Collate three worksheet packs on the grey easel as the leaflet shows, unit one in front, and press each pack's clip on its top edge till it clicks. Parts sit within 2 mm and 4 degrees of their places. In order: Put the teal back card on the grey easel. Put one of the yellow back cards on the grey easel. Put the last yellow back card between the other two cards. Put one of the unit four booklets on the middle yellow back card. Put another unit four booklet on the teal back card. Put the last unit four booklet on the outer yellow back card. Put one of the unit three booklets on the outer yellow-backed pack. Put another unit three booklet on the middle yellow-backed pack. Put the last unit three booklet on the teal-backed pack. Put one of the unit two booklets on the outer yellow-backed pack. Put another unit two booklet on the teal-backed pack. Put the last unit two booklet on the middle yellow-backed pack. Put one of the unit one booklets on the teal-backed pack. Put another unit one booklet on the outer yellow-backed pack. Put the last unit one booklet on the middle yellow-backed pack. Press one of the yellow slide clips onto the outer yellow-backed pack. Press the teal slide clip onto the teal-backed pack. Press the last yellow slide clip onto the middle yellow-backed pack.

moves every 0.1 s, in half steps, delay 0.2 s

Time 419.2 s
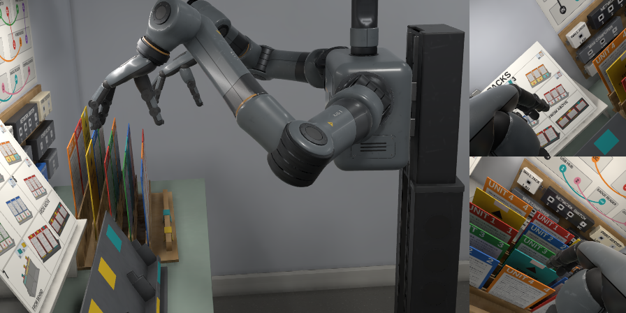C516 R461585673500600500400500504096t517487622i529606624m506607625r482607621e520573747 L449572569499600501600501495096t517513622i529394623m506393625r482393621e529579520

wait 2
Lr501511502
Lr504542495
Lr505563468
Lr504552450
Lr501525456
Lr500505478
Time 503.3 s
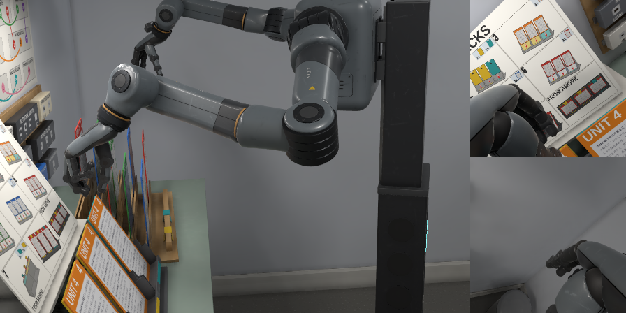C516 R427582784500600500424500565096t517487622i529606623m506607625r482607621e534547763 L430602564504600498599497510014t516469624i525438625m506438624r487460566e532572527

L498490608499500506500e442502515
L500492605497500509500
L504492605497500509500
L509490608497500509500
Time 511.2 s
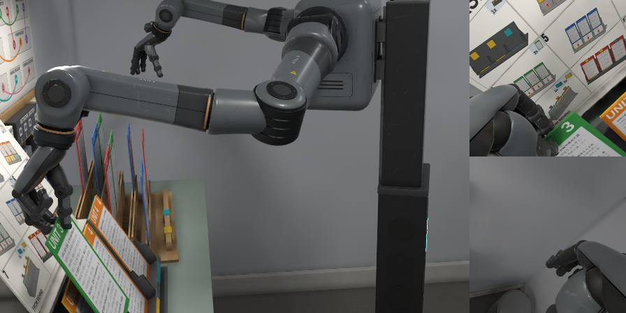C516 R427582784500600500424500565096t517487622i529606623m506607625r482607621e534547763 L429600502536593495593464503000t516459623i524446624m506446624r487458557e519562526

hold
hold
L502508500498498502500
L508518501497496505500
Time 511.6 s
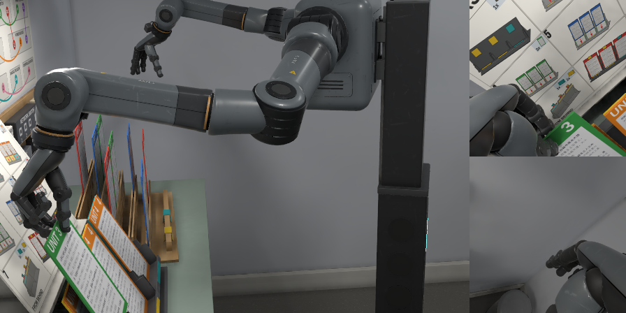C516 R427582784500600500424500565096t517487622i529606623m506607625r482607621e534547763 L429600502536593494593464503000t516459623i524446624m506446624r487458557e519562526

L521532505495496509500
L533544507494496515500
L544550507497498517500
L546548507498500516500
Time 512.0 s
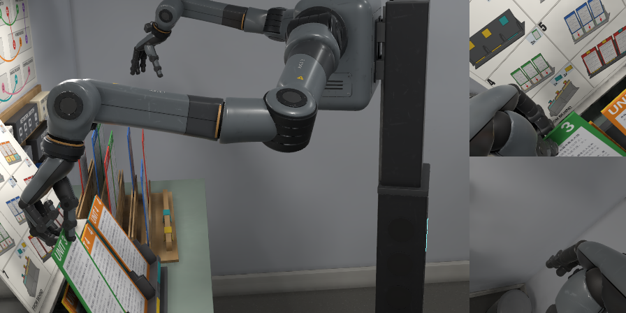C516 R427582784500600499424500566096t517487622i529606623m506607625r482607621e534547763 L432606502531595492595470507000t516459623i524446624m506446624r487458557e524565525

L537544504500500510500
L525538504501500504500
L512528502
L506518501
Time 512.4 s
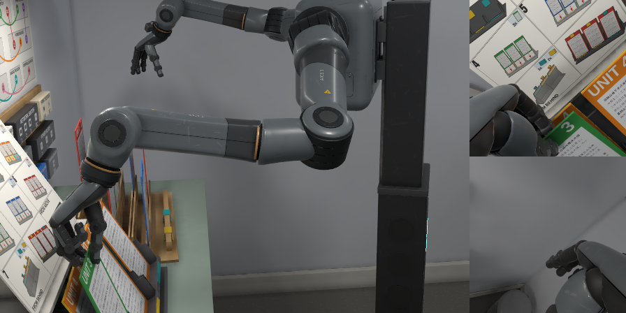C516 R427582784500600499424500565096t517487622i529606623m506607625r482607621e534547763 L441617503521597491598480508000t516459623i524446624m506446624r487458557e540575527

hold
hold
L502500502t505474489i499514494m500512494r500499499
L504500501t501491497i500505498m500504498r500500499
